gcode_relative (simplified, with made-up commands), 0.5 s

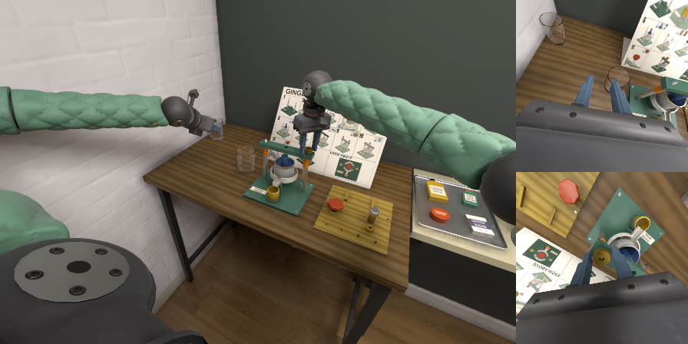R 779 400 200, 0 0 -100, -88 48 0, 37. L 641 731 221, 78 18 -60, 23 -97 0, 31. Base. Head 41 35. Camera 128 68 609, 62 53 -58, 65 -76 0

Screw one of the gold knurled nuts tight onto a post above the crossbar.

T1 G91 G1 X0.4 Y-0.2 Z0.3 A-0.1 B0.1 C-15.5 S21.0
